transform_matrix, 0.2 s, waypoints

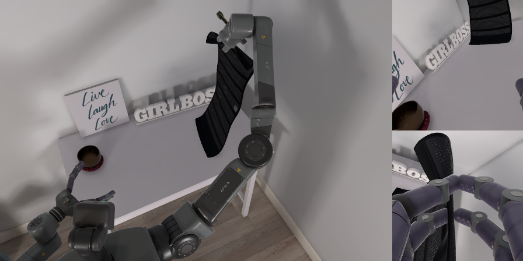R 670 -740 624, 68 -28 -68, 13 -87 48, 0, tips 22 -4 176, 22 8 177, -22 3 173, -22 -16 173. L 513 -44 248, 47 -88 -7, -82 -41 -39, 151, tips 22 88 176, 22 -88 176, -22 -88 176, -22 88 176. Camera -354 -99 1468, 58 -27 -77, -44 -90 -1
right matrix: 0.724 0.129 0.677 0.670 0.413 -0.868 -0.276 -0.740 0.552 0.480 -0.682 0.624; gripper: 0.000; thumb: 0.022 -0.004 0.176; index: 0.022 0.008 0.177; middle: -0.022 0.003 0.173; ring: -0.022 -0.016 0.173
left matrix: -0.314 -0.823 0.473 0.513 -0.242 -0.412 -0.878 -0.044 0.918 -0.390 -0.070 0.248; gripper: 0.151; thumb: 0.022 0.088 0.176; index: 0.022 -0.088 0.176; middle: -0.022 -0.088 0.176; ring: -0.022 0.088 0.176

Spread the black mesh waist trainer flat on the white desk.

right matrix: 0.752 0.052 0.658 0.675 0.388 -0.841 -0.378 -0.771 0.533 0.539 -0.652 0.662; thumb: 0.022 0.027 0.157; index: 0.022 -0.036 0.147; middle: -0.022 -0.030 0.150; ring: -0.022 0.016 0.155
left matrix: -0.314 -0.824 0.472 0.513 -0.241 -0.412 -0.879 -0.043 0.918 -0.390 -0.070 0.248
